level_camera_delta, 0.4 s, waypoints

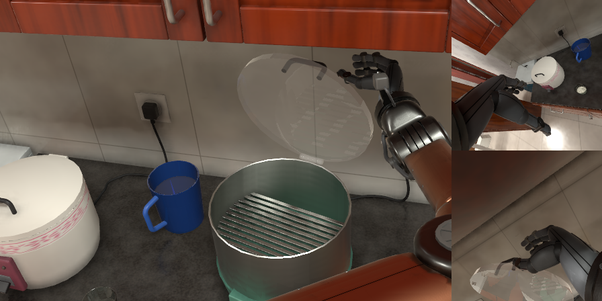R 145 488 809, -70 5 71, 71 -9 70, 27, tips 12 20 105, 18 59 105, 4 59 105, -11 59 102. L -409 412 521, 0 100 0, 44 0 -90, 81, tips 13 10 103, 18 -89 104, 3 -89 105, -11 -90 102. Camera 1788, -8 61 78, 99 13 0

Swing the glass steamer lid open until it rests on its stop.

R488507461502510501499t500500500i500500500m500500501r499500500 L500500500
